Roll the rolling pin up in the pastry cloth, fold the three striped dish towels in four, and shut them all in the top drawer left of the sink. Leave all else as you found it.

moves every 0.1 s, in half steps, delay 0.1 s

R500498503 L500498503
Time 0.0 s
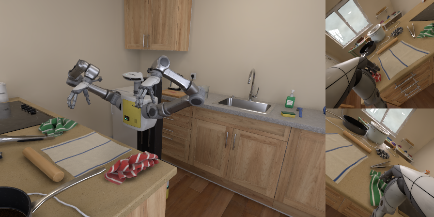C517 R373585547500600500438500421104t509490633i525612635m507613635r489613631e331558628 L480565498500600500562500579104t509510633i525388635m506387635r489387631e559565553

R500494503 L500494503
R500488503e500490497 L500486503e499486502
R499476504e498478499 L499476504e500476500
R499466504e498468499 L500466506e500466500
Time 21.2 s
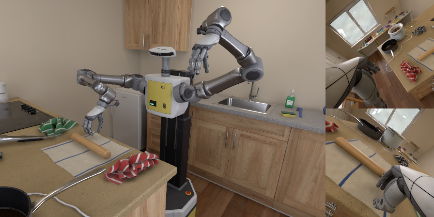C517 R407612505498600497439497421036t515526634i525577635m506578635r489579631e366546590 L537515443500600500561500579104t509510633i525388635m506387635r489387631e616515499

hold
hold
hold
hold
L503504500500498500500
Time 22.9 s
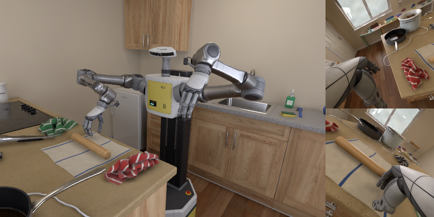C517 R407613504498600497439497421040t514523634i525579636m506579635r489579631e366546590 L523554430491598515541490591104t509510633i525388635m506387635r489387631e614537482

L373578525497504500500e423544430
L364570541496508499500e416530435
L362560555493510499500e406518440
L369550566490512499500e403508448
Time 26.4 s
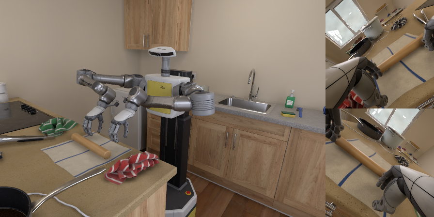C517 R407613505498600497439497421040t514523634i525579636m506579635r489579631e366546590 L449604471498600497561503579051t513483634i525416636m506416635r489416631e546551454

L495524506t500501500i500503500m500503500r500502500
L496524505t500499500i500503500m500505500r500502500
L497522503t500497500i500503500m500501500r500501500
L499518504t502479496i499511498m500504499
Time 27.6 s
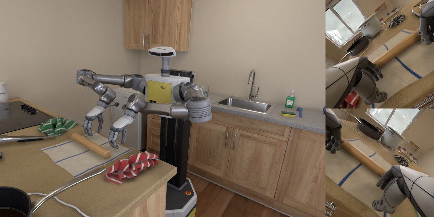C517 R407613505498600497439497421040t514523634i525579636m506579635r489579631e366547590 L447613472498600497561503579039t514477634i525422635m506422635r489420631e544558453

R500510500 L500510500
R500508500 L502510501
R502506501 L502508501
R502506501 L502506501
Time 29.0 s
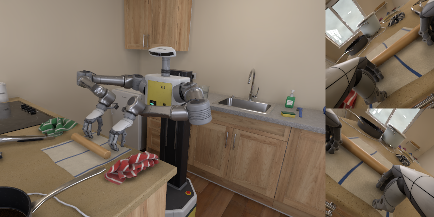C517 R407616504498600497439497421032t514526635i525573636m506574635r489574631e366549589 L447616472499600497561503579032t514475634i525427635m506425635r489425631e544561453

Rt501506500i500494500m500495500r500495500 L498504496t501495500i500505500m500504500r500505500
R497504497t501506500i500494500m500495500r500495500 L497504497t501495500i500505500m500504500r500505500
R495504496t501506500i500494500m500495500r500495500 L497504497t501495500i500505500m500504500r500505500
R495504496t501506500i500494500m500495500r500495500 L495504496t501495500i500505500m500504500r500505500
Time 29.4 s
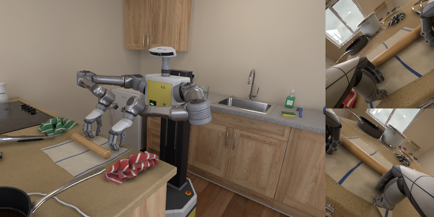C517 R406616503498600498439497421019t515532635i525566636m506567635r489568631e366549589 L446616471499600497561503579023t515471634i525433636m506430635r489432631e543561453

R497504497t501506500i500494500m500495500r500495500 L497504495t501494500i500505500m500504500r500505500
R498502496t501506500i500494500m500495500r500495500 L498504496t501494500i500506500m500504500r500505500
R497502495t501506500i500494500m500495500r500495500 L498504496t501494500i500506500m500505500r500505500
Rt501506500i500493499m500495500r500495500 L498504496t501494500i500506500m500505500r500505500e500498500
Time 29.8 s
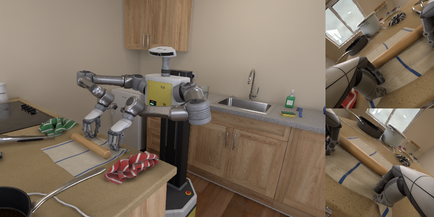C517 R405616502498600497439497421005t517539635i525558636m506561635r489562631e366549589 L445616470498600497561503579012t516466635i525439636m506436635r489438631e543561453

R497502497t501506500i500493499m500495500r500495500 L498504496t501493499i500507499m500505500r500505500
R497504497t501507499m500494499r500495500 L497504497t501493500i500507499m500505500r500505500
R497504497t501503499m500494500r500495500 Lt501494500m500505500r500505500
Rt502512497i498494498m500497499r500495500 Lt501495500m500505500r500505500
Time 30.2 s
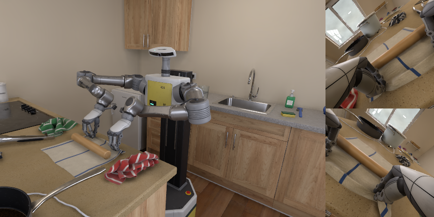C517 R404616501498600497439497421000t517540636i526555636m507556636r489555632e366549589 L445616469498600497561503579000t517459635i526447635m506442635r489445632e543560453

Rt504528489i496486494m499493496 L500504500t501493499m500505500
Rt506542480i494479490m499490493 Lt501492500m500505500
Rt506546476i492476488m499487493 Lt501493499i499502499m500501499
Rt506543477 Lt502480493i497510496m500505497
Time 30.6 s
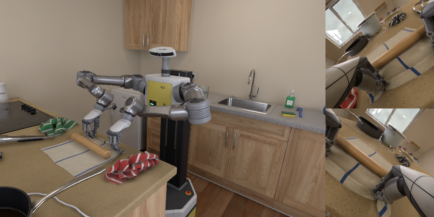C517 R404616501498600497439497421000t517544635i526554636m506553635r489551632e366549589 L444616469498600497561503579000t517457636i526447635m506447636r489449632e543560453

Rt506542476i492475487 Lt504466484i494518492m499509495
Rt506542476 Lt506459476i492524488m499513494
Rt506542476 Lt505460477
Rt506542477 Lt505462477m500508495
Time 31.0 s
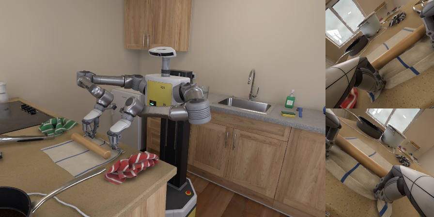C517 R404616501498600497439497421000t518545635i526555636m506553635r489551632e366549589 L444617469498600497561503579000t518450634i527446636m505455632r489449632e543560453

Rt506542477 Lt505464478
R500500500t506542477 L500500500t505464478m500502498
R498492499t506541477 L498490499t505464478
R495484496t506541477 L497480497t505464478
R494476495t506541477 L495474496t505464479m500502499
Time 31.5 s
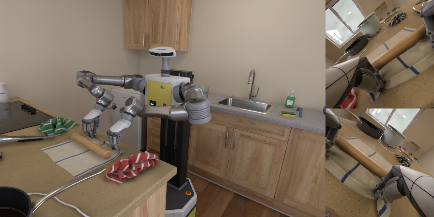C517 R404616501498600497439497421000t518546635i527556636m506553635r489551632e366549589 L444616468498600497561503579000t519449633i527445636m505457630r489449632e543560453

R497474495t506541477 L495474496t505464479
R495476493t506541477 L495476493501500498500t505464479
R492478491501500498500t506541477 L492478491t505464479
R491478489503500497500t506541477 L491478489503500500500t499505501i498503499m501489505r500498500
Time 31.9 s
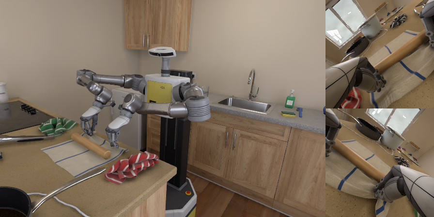C517 R403611499498600497439497421000t518546635i527556636m506553635r489551632e366546589 L443611467499600497561503579000t519449633i527445636m505457630r489449632e542556453

R492478488t506540477 L491478489504500498500i498500499m501488505r500496500
R491480487503500500500t506540477 L491480487i498501499
R491482487504500498500t506540477 L491482487501500498500t500497499i498505498m501494502
R491484487t506540477 L489484485503500497500t501487495i497512496m500498501
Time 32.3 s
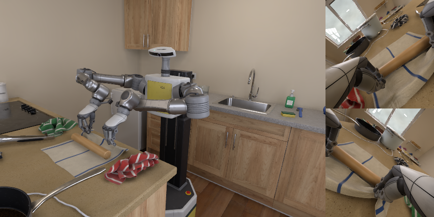C517 R400607496499600499439499421000t518546635i527556636m506553635r489551632e366544588 L441607464500600500561500579000t518451634i526442636m506451632r489446631e541553454

R489486485503500497500t506540477 L489484485t502491496i498509497m500497502e492484501
R487488484503500497500t506540477 L489486485504500498500t500498499i498505498m500495503
R486488483503500497500t505540477 L487488484504500498500t499503500i499503499m500494503
R486488483t505540477 L486490483503500497500
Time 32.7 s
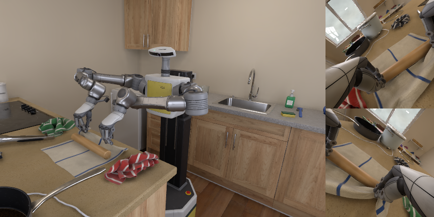C517 R398604493502600502439503421000t518546635i527556636m506553635r489551632e367543586 L438604461502600502561497579000t519450633i526442636m506451632r489445632e540550454

R487490484501500498500t505540477 L487492484
R494494492t505540477 L494494492t500500499m500495502
Rt505540477 L500496500502500501500
Rt505540477
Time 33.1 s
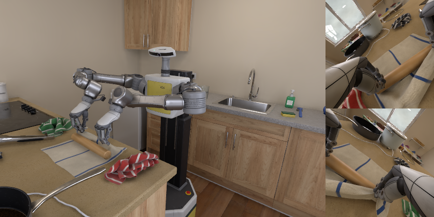C517 R395603489503600504439505421000t518546635i527556636m506553635r489551632e368543585 L435603457504600504561495579000t518451633i527443636m506450633r489445632e538549454

Rt505540477 L502498501500500500500
Rt505540477
Rt505540477 Lm500497502
Rt505540477 Lt500500499
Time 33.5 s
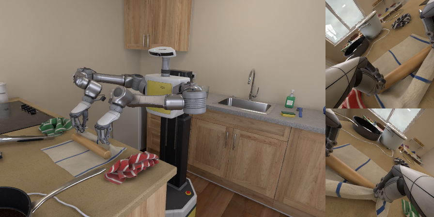C517 R395602489503600503439505421000t518546635i527556636m506553635r489551632e368543585 L436603457503600504562495579000t518452632i526443636m506449633r489445632e538549454

Rt505540477 Lt500500499
R503500503t505540477 Lt500499500
Rt505540477 Lt500499500
Rt505540477
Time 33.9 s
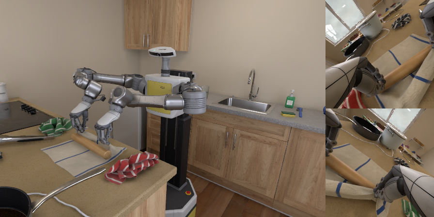C517 R395603489503600503439505421000t518546635i527556636m506553635r489551632e368543585 L436603457503600504562495579000t518453633i526443636m506447634r489445632e538549454

R502498501t505540477
Rt505540477
Rt505540477 L505498510499500502500t499503501i500498500m500495501r500496500
Rt505540477 L510498516497498503500t497516502i501485502m501486502r500487501
Rt505540477 L513500519496496502500t495528501i501475501m501476501r500476500
Rt505540477 L511500518496496502500t496526499i500479500m500482499r500482500
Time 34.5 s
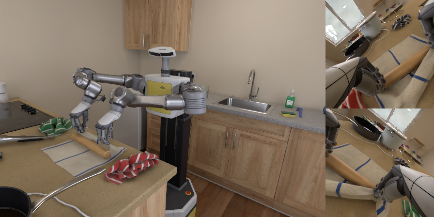C517 R395603489503600504439505421000t518546635i527556636m506553635r489551632e368543585 L436603459502600503561496579002t517458634i527439637m506441636r489440632e538550454

Rt505540477 L510502519t498515499i498486498m500485499r500490499
Rt505540477 L510502519497498503500m500492500r500492499
Rt505540477 L511502518496496502500r500494500
Rt505540477 L511502518496496502500m500498500
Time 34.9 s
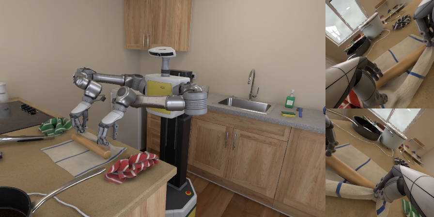C517 R395603489503600503439505421000t518546635i527556636m506553635r489551632e368543585 L438603462501600501559499580049t513483633i525416636m506418635r489420631e539551454

Rt505540477 L507502517
Rt505540477 L508504515499498502500t500499501i500501500
Rt505540477 L508506515499498502500
Rt505540477 L510508516499498502500
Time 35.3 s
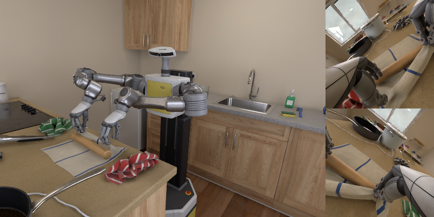C517 R395603489503600503439505421000t518546635i527556636m506553635r489551632e368543585 L440604465499600499557502582051t513483634i525416636m506417635r489416632e539552454

Rt505540477 L510510516
Rt505540477 L508512515498498499500e496504499
Rt505540477 L507514514498498499500e492506501
Rt505540477 L506516511499496502500e493510502
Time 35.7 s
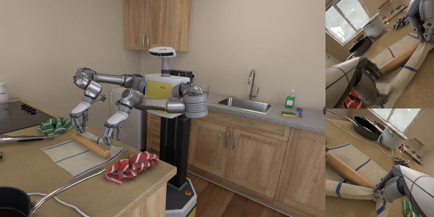C517 R395603489503600503439505421000t518546635i527556636m506553635r489551632e368543585 L442607468499600498556503583050t513482634i525416636m506417635r489416632e539553454

Rt505540477 L506516508
Rt505540477 L505514504
Rt505540477 L503516503
Rt505540477 L502518504
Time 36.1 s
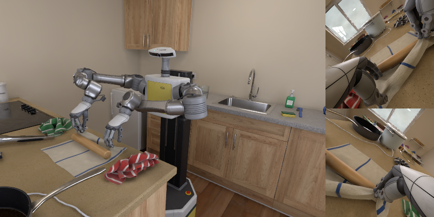C517 R395603489503600503439505421000t518546635i527556636m506553635r489551632e368544585 L443610470498600497555503584050t513482634i525416636m506417635r489416632e539555454

Rt505540477 L500518503
Rt505540477 L502518501
Rt505540477 L502514501
Rt505540477 L502510501
